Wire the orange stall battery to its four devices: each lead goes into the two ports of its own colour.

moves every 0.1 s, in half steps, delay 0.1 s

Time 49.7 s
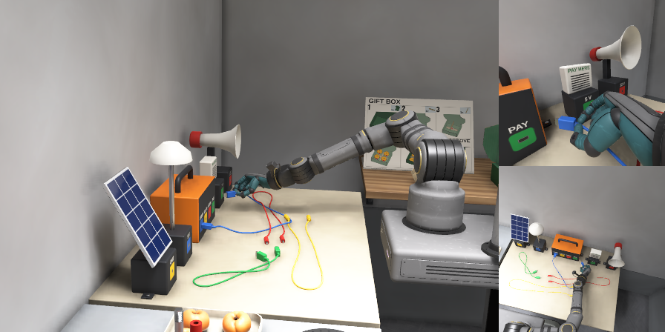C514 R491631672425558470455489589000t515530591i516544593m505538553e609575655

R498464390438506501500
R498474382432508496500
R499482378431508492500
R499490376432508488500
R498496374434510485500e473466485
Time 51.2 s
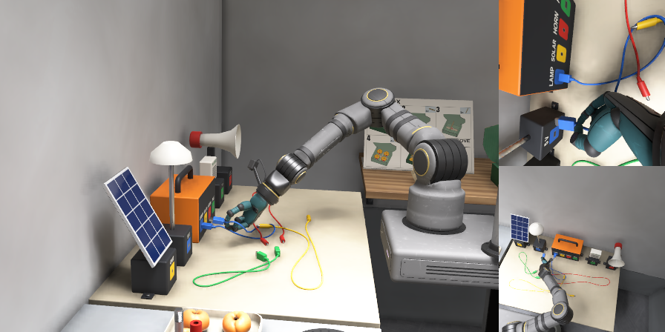C514 R486628593418519445499594534000t515530591i516544593m505538553e586561645

R462544430481512485500
R470534452491506490500t502515491i503485489
R483520476497502497500t502517489i504483487
Rt502513492i503487490
R498502499t502512493i503487491
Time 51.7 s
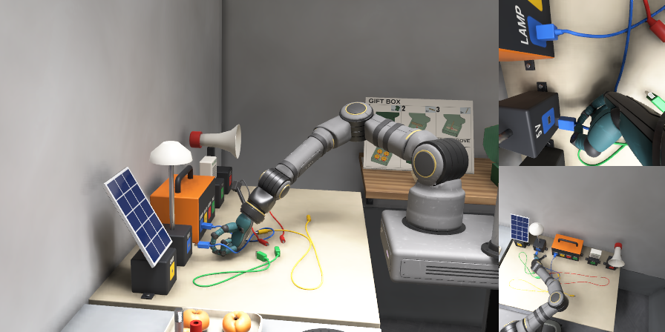C514 R479636578416522450513597520000t515530591i516544593m505538553e572569638

hold
hold
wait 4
R498500501
R494498502500502500500
R488498503501502502500
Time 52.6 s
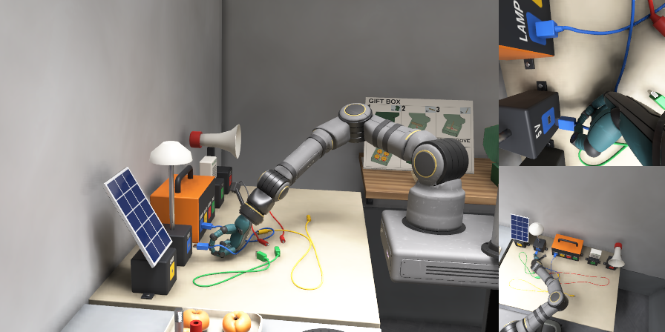C514 R478637578416521450513597520000t515530591i516544593m505538553e572569638

R487498504
R487500504501502502500
R488500501
R488500501
R488498501
